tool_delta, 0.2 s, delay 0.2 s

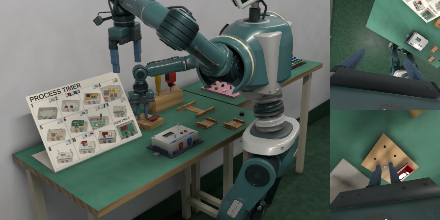R -136 780 1809, 0 100 0, 97 1 26, 22. L -134 380 1300, 0 100 0, 48 0 88, 110. Base. Camera 818, -2 38 92, 100 4 0

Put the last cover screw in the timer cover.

R500500503500500500500 L500500500 B500500500
